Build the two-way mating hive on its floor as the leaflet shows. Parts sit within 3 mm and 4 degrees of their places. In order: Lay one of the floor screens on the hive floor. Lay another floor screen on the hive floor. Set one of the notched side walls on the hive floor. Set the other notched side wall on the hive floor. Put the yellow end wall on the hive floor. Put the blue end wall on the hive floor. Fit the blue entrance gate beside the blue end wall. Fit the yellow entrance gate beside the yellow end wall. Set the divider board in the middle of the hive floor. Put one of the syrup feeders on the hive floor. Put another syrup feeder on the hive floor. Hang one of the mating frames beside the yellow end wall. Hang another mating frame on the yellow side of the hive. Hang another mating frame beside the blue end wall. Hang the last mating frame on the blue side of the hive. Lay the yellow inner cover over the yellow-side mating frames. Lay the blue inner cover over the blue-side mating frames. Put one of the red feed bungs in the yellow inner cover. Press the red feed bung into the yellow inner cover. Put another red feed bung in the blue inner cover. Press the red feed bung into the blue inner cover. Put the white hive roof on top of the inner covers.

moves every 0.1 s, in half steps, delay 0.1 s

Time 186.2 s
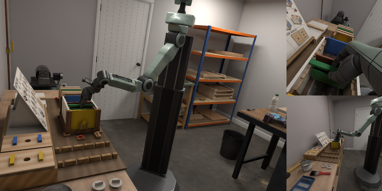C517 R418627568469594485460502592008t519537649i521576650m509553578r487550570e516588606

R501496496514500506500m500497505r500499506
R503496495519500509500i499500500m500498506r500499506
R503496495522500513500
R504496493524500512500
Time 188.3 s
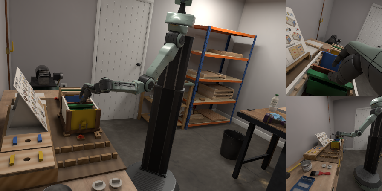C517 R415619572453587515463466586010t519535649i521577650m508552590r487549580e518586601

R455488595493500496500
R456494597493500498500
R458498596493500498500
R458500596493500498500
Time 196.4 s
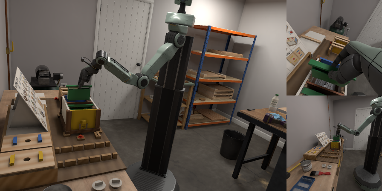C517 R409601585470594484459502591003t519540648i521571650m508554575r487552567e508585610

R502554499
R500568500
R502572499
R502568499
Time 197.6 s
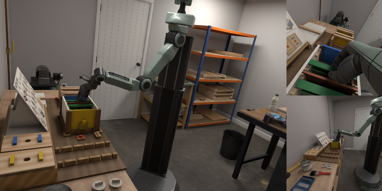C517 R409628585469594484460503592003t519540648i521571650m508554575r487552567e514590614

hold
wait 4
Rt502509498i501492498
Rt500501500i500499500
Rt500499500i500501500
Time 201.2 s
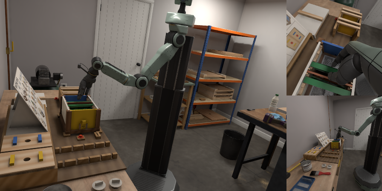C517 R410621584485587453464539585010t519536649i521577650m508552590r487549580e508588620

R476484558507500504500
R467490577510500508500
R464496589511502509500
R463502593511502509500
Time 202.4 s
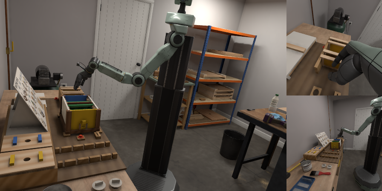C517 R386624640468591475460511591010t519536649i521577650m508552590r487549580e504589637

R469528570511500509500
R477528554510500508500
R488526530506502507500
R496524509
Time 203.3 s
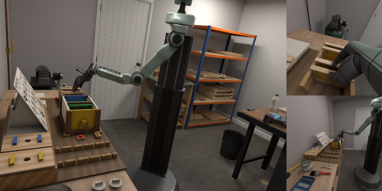C517 R379633656461591483461501592010t519536649i521577650m508552590r487549580e503589643

hold
R498498499
hold
hold
hold
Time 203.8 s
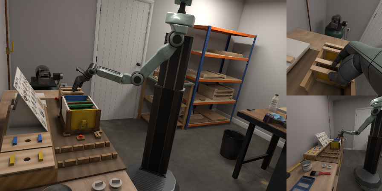C517 R379632655461591483461501592010t519536649i521577650m508552590r487549580e502589643

R502514501502500499500
R505528503
R502532501
R502526499500498500500
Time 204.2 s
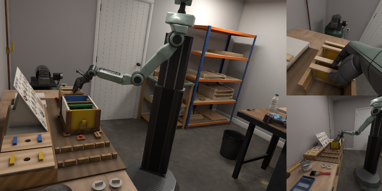C517 R379636656462591483461500592010t519536649i521577650m508552590r487549580e503589643

R500514500
Rt500499500
hold
Rt501502500i500499500
Rt500505500i500495500
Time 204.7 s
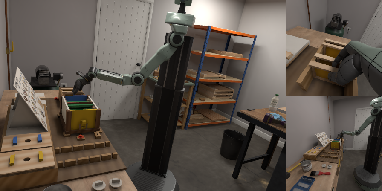C517 R379639656462591483460500592010t519535649i521577650m508552590r487549580e503589643

Rt500505500
Rt500505500i500495500
Rt500502499
Rt501509497i502491497m500500497r500500497
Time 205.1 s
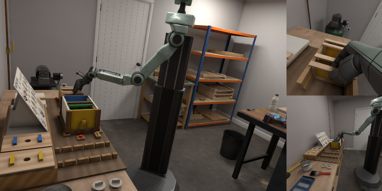C517 R379639656462591483460500592005t519539649i521573651m508552590r487549580e503589643

Rt502515495i503484494m500499496r500500496
Rt502517494i503483493
Rt502517495m500500496r500500497
Rm500500496r500500497
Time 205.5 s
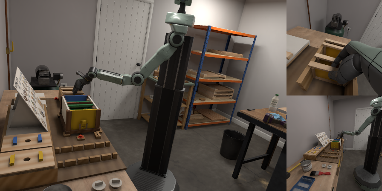C517 R379639656462591483460500592002t519540648i522571650m508552586r487549576e503589643

Rt502517495i503484495m500500496r500500497
Rm500500496r500500497
Rm500500496r500501497
R500496500
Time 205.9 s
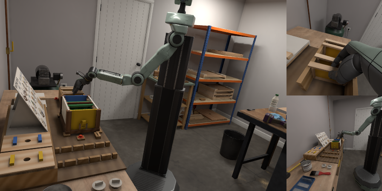C517 R379639656462591483460500592002t519541648i522572650m508552581r487549572e503589643

R500482500m500501497r500501497
R502464499
R502452499
R500446500m500501498r500501498
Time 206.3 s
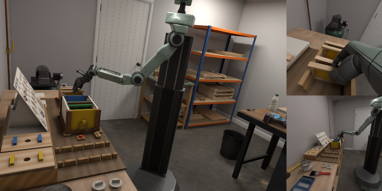C517 R379634656462591483460500592003t519541648i523572650m508553577r487550569e503589643

R500442500
R500442500
R500444500
R500446500
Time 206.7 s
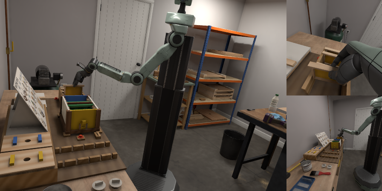C517 R379621656461591483460500592003t519541648i523572650m508554575r487551567e502588643

R503452495
R506456486t503517495r500501500
R517458462
R529458438
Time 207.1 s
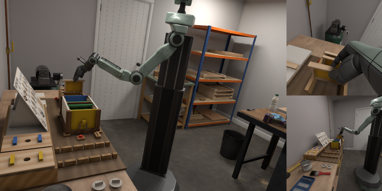C517 R380611654462591483460500592003t519541648i523572650m508554575r487552567e500587642

R538462419
R540464410
R543470407
R543476407
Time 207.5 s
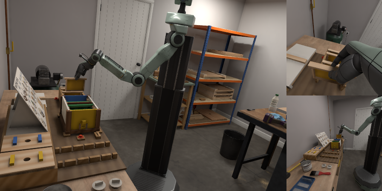C517 R389602636461591483460500592003t520541648i523572650m508554575r487552567e503588635

R543478407
R543480405t504516495
R544482403
R544484403
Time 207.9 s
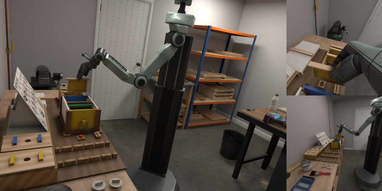C517 R398597616461591483460500592003t520541648i523572650m508554575r487552567e507589626

R542486404
R542488404
R542490404
R542492404
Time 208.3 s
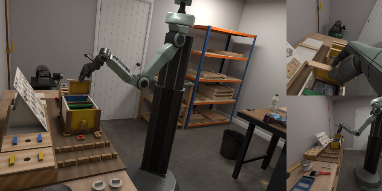C517 R408594594461591483460500592003t521541648i523572650m508554575r487552567e510588616

R542496404
R542500404
R542504404
R539508407
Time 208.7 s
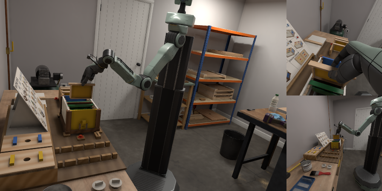C517 R418594573461591483460500592003t521541648i523572650m508554575r487552567e513586605

R532516419498502499500
R525524433
R514526459
R506524484
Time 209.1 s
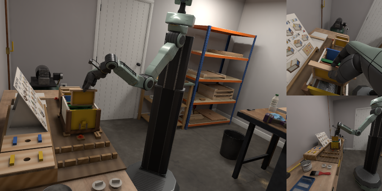C517 R425598556461591484461500592003t521541648i523572650m508554575r487552567e516583597

R501514498
hold
hold
hold
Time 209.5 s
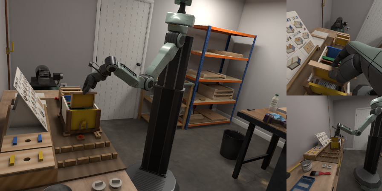C517 R425601555461591483461501592003t521541648i523572650m508554575r487552567e517583596

R502516501502498499500
R503536503
R503554503498498499500
R501568502493498496500
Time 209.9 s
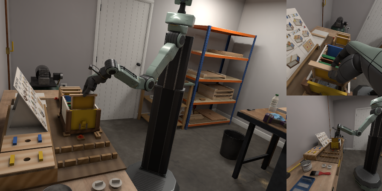C517 R425606555462591483460500592003t521541648i523572650m508554575r487552567e518584597

R499576502488500495500
R499574502488500495500
R501558502491500496500
R502540501493500498500
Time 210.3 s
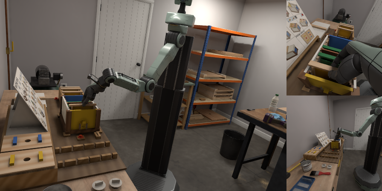C517 R425622555466591476460509591003t521541648i523572650m508554575r487552567e520588602

R502528501
R500518500
R500508500
hold
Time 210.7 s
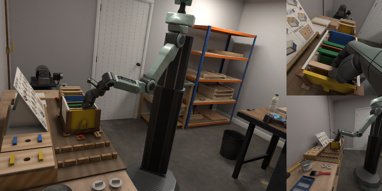C517 R425628555466591474460511591003t521541648i523572650m508554575r487552567e521589604

hold
hold
Rt501508497i500491497
Rt501500500i500499500
Rt500499500i500501500
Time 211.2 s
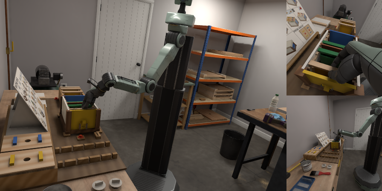C517 R425628555466591474460511591004t521540648i522572650m508554575r487552567e521589604

hold
Rt500500499i500501500
Rt500499500i500501500
R500500500t500496500i500504500
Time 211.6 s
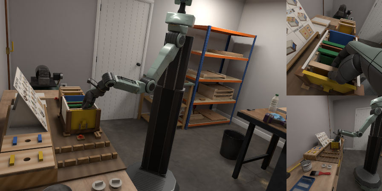C517 R425628555466591474460511591006t521539648i522574651m508554575r487552567e521589604

hold
Rt500495500i500502500
hold
Rt500495501
hold
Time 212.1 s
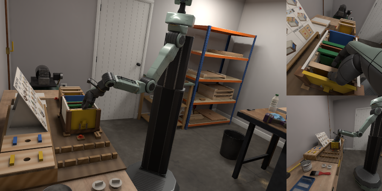C517 R425628556466591474460511591010t521537648i522577650m508554575r487552567e521589604

hold
R501492498t500495501
R501484498
R501474498t500496501
R499466502
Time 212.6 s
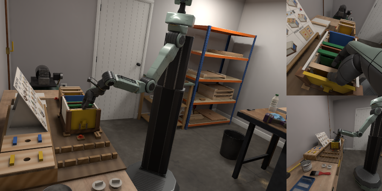C517 R425626556466591474460511591012t521534648i522577650m508554575r487552567e520589604

R491466519502500499500t500501500m500499503r500499503
R482474540502500501500t499503500i499500500m500499507r500499506
R470480566502500501500m499501508r500499506
R461484585502500501500m499500507r500499507
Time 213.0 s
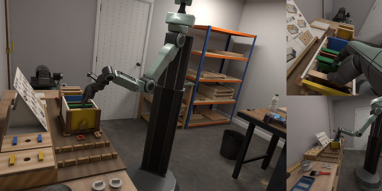C517 R423619561466591475460510591012t520534649i522577650m508553580r487551572e519589605

R457488595502500501500m500501504r500499506
R456494599m500500503r500498505
R455496599502502501500m500500503
R456500597503502503500i499500500
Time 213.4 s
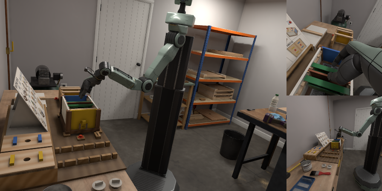C517 R413617583465591476460508591011t520535649i521578650m508554586r487549579e517592614

R456502597m500500502
R456502599502500501500m500499502
R456504599
R456506599503500503500
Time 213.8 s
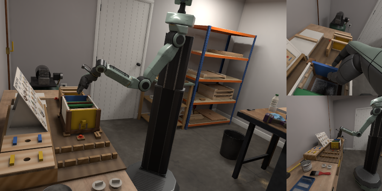C517 R402617605465591478460507591011t520535649i520578651m508553589r487548579e514593623

R456508597503502503500
R456510597502502501500
R456510597
R456512597503500503500
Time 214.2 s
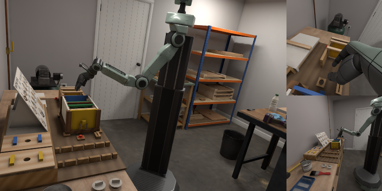C517 R392619626464591479460505592011t520535649i520578651m508552590r487548579e510592631

R456516597
R458520596502502501500
R457522595503502503500
R458526590
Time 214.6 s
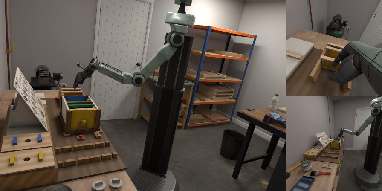C517 R382623648463591481460503592011t520535649i520578651m508552590r487548579e504590639

R463528578503500503500
R471530562
R484528533502502501500
R494524510502502501500
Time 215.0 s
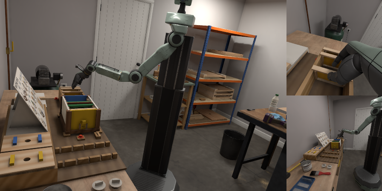C517 R375630664462591482460502592011t520535649i520578651m508552590r487548579e499586646

R498514501
hold
hold
R502514499
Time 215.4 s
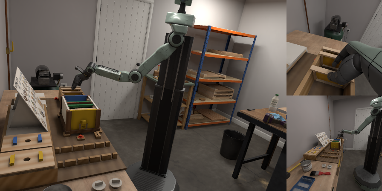C517 R374632665461591483461501592011t520535649i520578651m508552590r487548579e498585646

R502528499
R502532499
R502526499
R502516499
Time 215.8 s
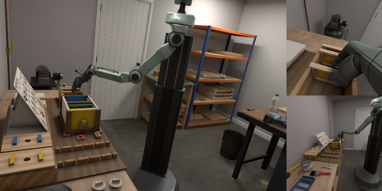C517 R374638665461591483461501592011t520535649i520578651m508552590r487548579e498585646

hold
hold
Rt500503500i501497500
Rt500506500i501493500
Rt500506500
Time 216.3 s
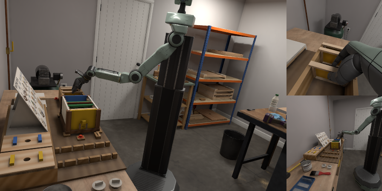C517 R375639665461591483461501592010t520536649i521577651m508552590r487548579e499586646

Rt499506500i500493500
Rt500505498i501495498
Rt501511496i502488496m500500497r500500498
Rt502518493i503483493m500500496r500500496
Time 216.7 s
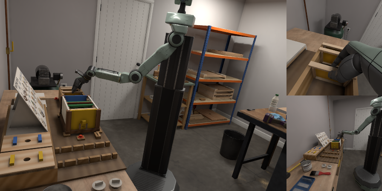C517 R375639665461591483461501592004t520539650i521572651m508552590r487548579e499586646

Rt502519494i503482494
Rm500500496r500500496
Rm500500496r500500497
Ri503482493m500500496r500500497
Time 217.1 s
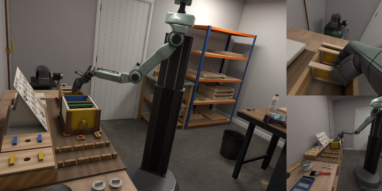C517 R375639665461591483461501592002t520541648i522572650m508552585r487548575e499586646

Rm500500496r500501497
hold
R500496500m500500496r500501497
R500480500
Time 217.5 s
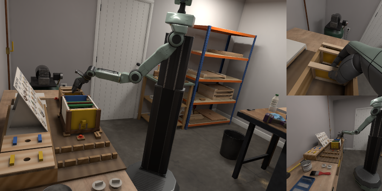C517 R375639665461591483461501592002t520540649i522571650m508553580r487549571e499586646

R500462500i502482494m500501497r500501498
R502452499
R502446499r500502498
R500444500
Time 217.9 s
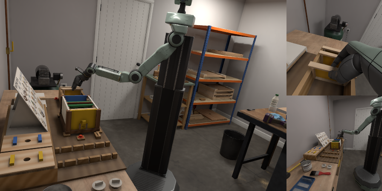C517 R375632665461591483461500592003t520541649i522572650m508553576r487550569e499586646

R500444500
R500444500
R499444498
R502448493
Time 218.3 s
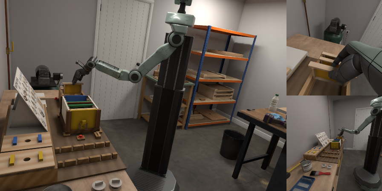C517 R375620665461591483461501592003t520541649i522572650m508554576r487552567e498585646

R506454484
R517456462
R529456438
R536462420
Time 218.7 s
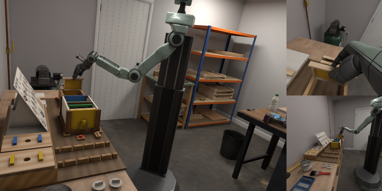C517 R376609661461590483461501592003t520541649i522572650m508554576r487552567e497584644

R540466410
R541472406
R543476405
R543480405
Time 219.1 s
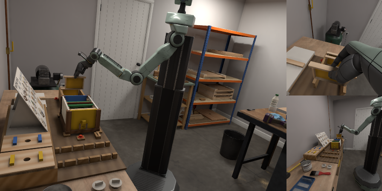C517 R385601642461590483461500592003t520541649i522572650m508554576r487552567e501587636

R542482404
R542486404
R542488404t504518494
R542490404
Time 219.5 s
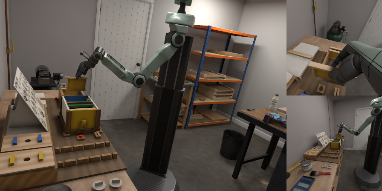C517 R394597621461590483461500592003t520541649i522572650m508554576r487552567e505588627

R544492403
R542492404
R542494402
R542498404
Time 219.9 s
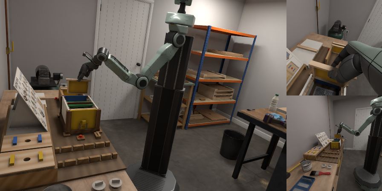C517 R404595600461590483461500592003t521541649i522572650m508554576r487552567e508588617

R542502404
R542504404
R541508406
R538514417t501518494
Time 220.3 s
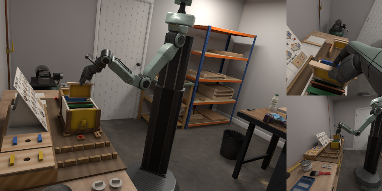C517 R414595578461590483461500592003t521541649i522572650m508554576r487552567e512586607

R532518433
R519520457
R507520479
R501512496
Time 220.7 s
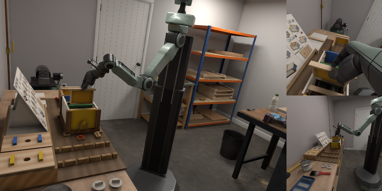C517 R421599563461590483461500592003t520541648i521572650m508554576r487552567e515585600

R500504500
hold
hold
R504516501502500499500
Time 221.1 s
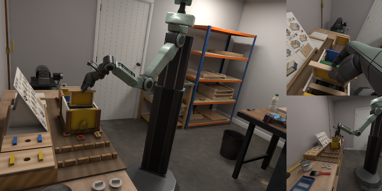C517 R421601563461590483461500592003t520541648i521572650m508554576r487552567e516585600

R504534501504498501500
R502554501
R502568499
R502576499
